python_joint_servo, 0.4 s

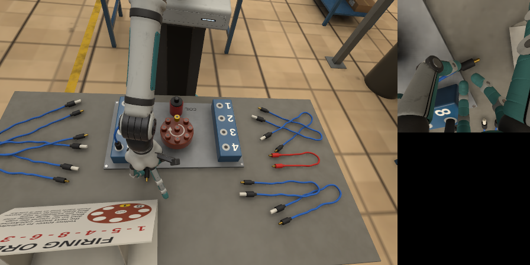R joints 4 59 79 0 43 67, 685 -41 849, 0 0 -100, 33 -94 0, 27, tips 0 -21 147, 113 -36 129, 13 17 147, -13 18 147, -113 -36 129. Torso joints 755. Base. Camera 975 58 1537, -54 9 -84, -2 99 12
arm.servo_j([0.065, 1.025, 1.371, -0.003, 0.746, 1.167])
arm.gripper.move(0.027)
arm.move_thumb(0.000, -0.021, 0.147)
arm.move_index(0.113, -0.036, 0.129)
arm.move_middle(0.013, 0.017, 0.147)
arm.move_ring(-0.013, 0.018, 0.147)
arm.move_little(-0.113, -0.036, 0.129)
torso.move(0.755)
base.move(0.000, 0.000, 0.000)

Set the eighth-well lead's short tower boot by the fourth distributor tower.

arm.servo_j([0.067, 1.106, 1.292, 0.007, 0.742, 1.180])
arm.move_thumb(0.000, -0.020, 0.146)
arm.move_index(0.112, -0.036, 0.129)
arm.move_middle(0.012, 0.017, 0.146)
arm.move_little(-0.112, -0.037, 0.129)
